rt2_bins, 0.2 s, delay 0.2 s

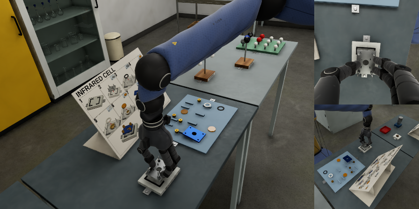R 816 263 55, 1 0 -100, -99 10 -1, 32, tips 0 -27 177, 15 27 179, -15 27 178. Camera 491 718 684, 46 -69 -57, -86 -49 -10

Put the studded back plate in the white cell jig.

0 128 127 127 128 128 128 227 128 128 128 128 128 128 128 128 128
